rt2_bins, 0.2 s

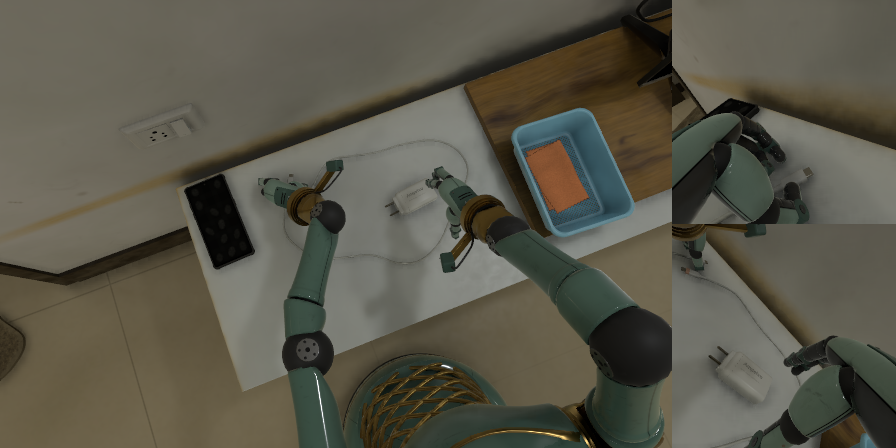R 440 -136 98, 0 0 -100, 100 0 0, 81, tips 13 -10 103, 18 89 104, 3 90 105. L 609 97 2, 41 -22 -88, -48 -88 0, 13, tips 12 -21 91, 15 -57 92, 5 -37 63. Camera 306 102 917, 20 -7 -98, -36 -93 -1

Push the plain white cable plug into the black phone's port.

0 128 128 128 128 128 128 0 128 128 128 128 128 128 128 128 128 130 132 127 128 129 137 215 130 127 128 128 128 128 128 128 128
